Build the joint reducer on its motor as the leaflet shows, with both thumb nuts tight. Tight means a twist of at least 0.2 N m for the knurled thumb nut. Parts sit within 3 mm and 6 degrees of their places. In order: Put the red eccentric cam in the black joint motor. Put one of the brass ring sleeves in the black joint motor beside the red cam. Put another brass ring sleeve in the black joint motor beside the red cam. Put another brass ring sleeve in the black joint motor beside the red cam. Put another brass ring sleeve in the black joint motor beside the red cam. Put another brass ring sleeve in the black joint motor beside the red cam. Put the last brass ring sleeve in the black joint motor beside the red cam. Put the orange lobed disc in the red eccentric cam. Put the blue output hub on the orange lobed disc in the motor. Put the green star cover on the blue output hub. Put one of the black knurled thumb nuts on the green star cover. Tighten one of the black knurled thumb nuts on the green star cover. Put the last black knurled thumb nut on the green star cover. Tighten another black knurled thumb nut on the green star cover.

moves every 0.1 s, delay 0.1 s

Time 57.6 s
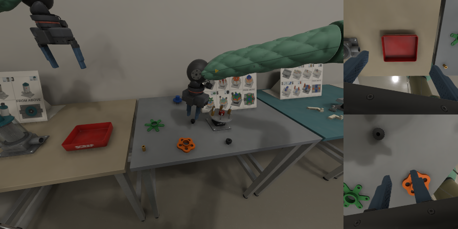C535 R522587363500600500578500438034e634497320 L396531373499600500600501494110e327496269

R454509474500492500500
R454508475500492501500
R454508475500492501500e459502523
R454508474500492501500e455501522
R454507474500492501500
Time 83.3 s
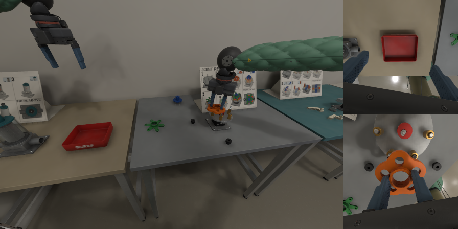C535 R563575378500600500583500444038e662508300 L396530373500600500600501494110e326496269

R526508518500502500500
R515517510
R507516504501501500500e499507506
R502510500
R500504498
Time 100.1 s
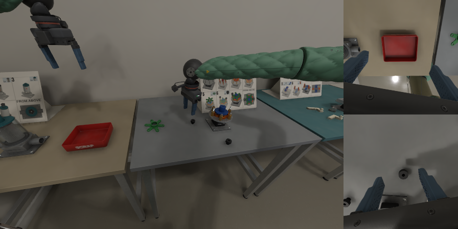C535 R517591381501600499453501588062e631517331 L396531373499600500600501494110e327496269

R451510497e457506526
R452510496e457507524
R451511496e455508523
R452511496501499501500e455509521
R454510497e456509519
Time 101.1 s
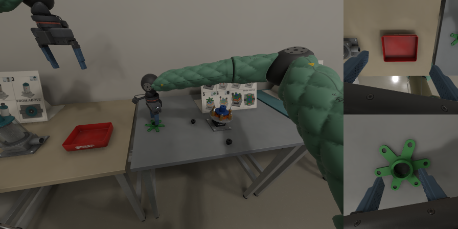C535 R476605379500600500452500588062e596524348 L397531373499600500600501494110e327496269

R501501499
hold
hold
hold
R501504499
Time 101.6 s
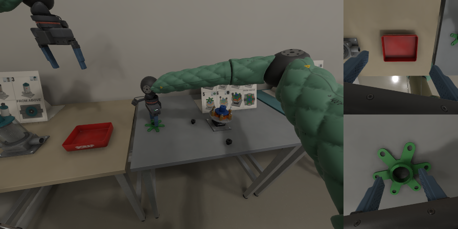C535 R476606379500600500452500588062e596524348 L397531373499600500600501494110e327496269

R502510499
R502511499
R501509500
R501504499
R501500499
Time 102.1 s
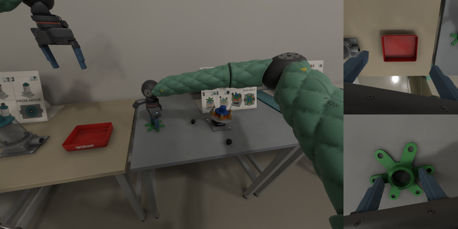C535 R476612379500600500452500588062e595527349 L397531373499600500600501494110e327496269

hold
R500498499500500500460
R500498499500500500460
R501499499500500500460
R501499498500500500460
R501498498500500500490
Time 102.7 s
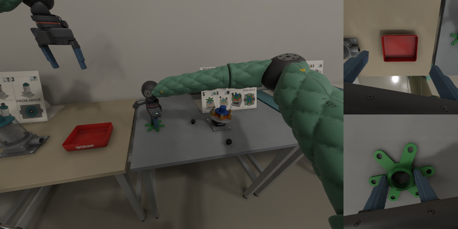C535 R476612380500600500452500588043e595527349 L397531373499600500600501494110e327496269

R501498499500500500490
R501499499500500500490
hold
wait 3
R500492499
R501484499
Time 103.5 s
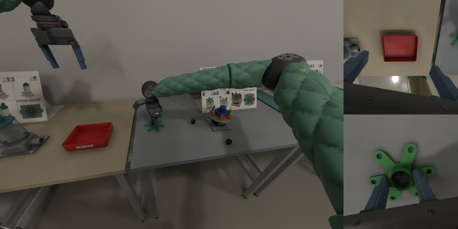C535 R476611379500600500452500588043e595527349 L397531373499600500600501494110e327496269

R503472499500499500500e500489497
R508463499500498500500e505483494
R521461499500497500500
R535466500500497500500
R546475501500497500500
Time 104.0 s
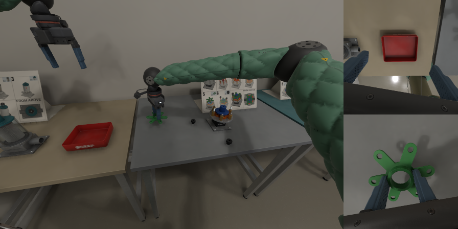C535 R485593380500600500449500586043e605517344 L397531373500600500600500494110e328496269

R550483501500497500500
R551487501500497500500e540501483
R551488500500497500500e537500482
R551487501500497500500e538501480
R552487501500497500500e537503479
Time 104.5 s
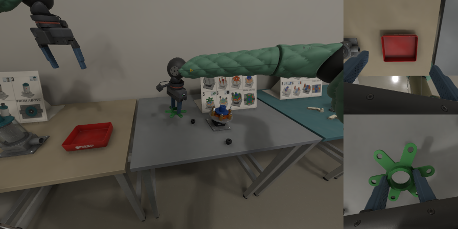C535 R513586381499600501444499583043e629516332 L396531373500600500600500494110e327496269

R551487500499497499500e535504479
R552487500499498499500e533504478
R552487501500498500500e532504477
R552488501500497500500e531505476
R553487501500497500500e529505476
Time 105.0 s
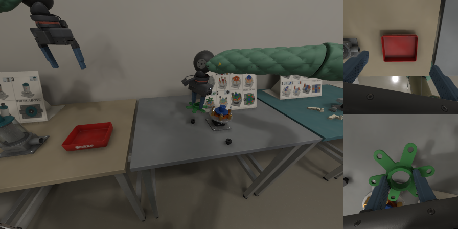C535 R540580383499600500439500579043e649517318 L396531373500600500600500494110e326496269

R552487500500497499500e527505476
R549487500500497499500e524504477
R547490501500497500500e522506478
R538497501500498500500
R529504500500498500500
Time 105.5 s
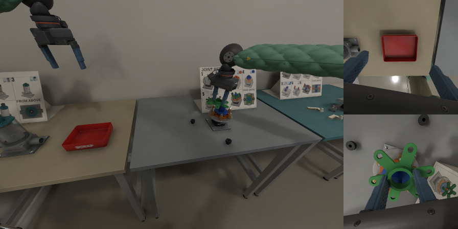C535 R566575384499600500435500576043e664519304 L396530373500600500600500494110e326496269

R516508499
R506508499
R502504499
R501500499
hold
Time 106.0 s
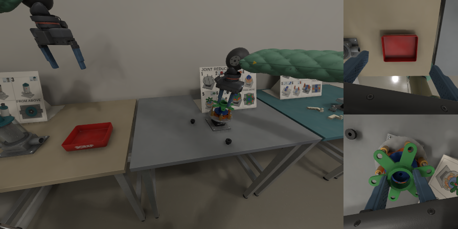C535 R570578384500600500434500575043e666522302 L396531373500600500600500494110e326497269

hold
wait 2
R501500499500499499500
R500502499
R500503499
R501503499
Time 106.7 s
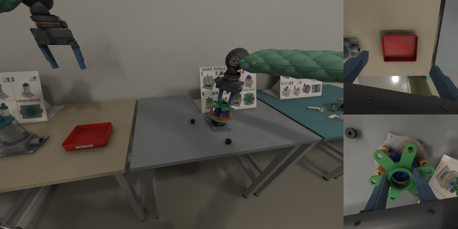C535 R570579384501600500434500575043e666522302 L396531373499600500600501494110e326496269

R501504499
R501504498
R501504498
R501504499
R500504499
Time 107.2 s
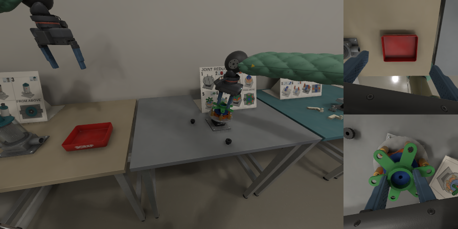C535 R570582384500600500434500575043e666524302 L396531373499600500600501494110e326496269

R500504499
R501503499
R501503499
R501504499
R501504498
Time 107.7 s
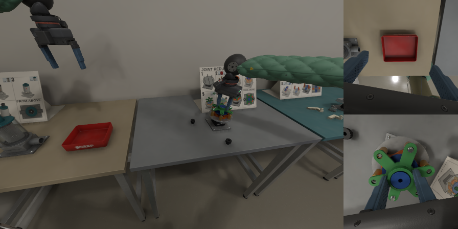C535 R570585384501600500434501575043e666525303 L396531373499600500600501494110e326496269

R500504499e497500504
R500503499
R500501499
hold
hold
